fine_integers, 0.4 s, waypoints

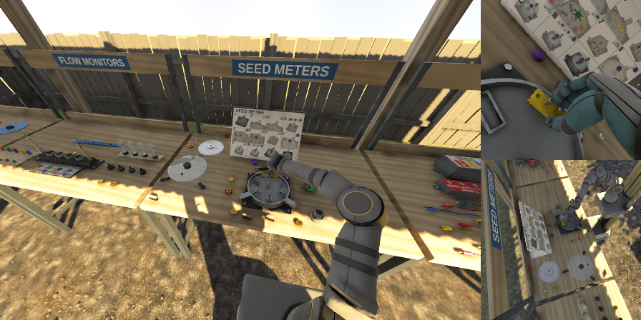R 630 134 58, 4 1 -100, 100 0 4, 19, tips 13 23 104, 20 54 105, 5 54 105. Base. Head 11 41. Camera 23 175 669, 74 14 -66, 18 -98 0
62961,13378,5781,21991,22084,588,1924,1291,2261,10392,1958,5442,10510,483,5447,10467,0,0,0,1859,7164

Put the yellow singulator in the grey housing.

62985,13318,4279,21879,22130,941,501,1373,3501,10046,1874,4759,10326,462,4787,10205,-13,-4,0,1859,7164
